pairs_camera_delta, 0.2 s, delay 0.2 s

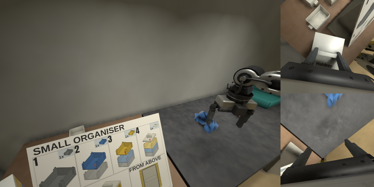R 353 123 454, 1 86 51, 99 6 -12, 110. L -405 278 264, 23 68 69, 80 28 -53, 59. Base. Head -5 27. Camera 1386, 0 -89 -46

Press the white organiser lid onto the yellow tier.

R: position x=+0 y=+0 z=+0 | L: position x=+0 y=+2 z=+2 rotation rx=-0.5 ry=+0.0 rz=+0.0 grip=+32 | base forward=+0 left=+0 turn_left=+0.0
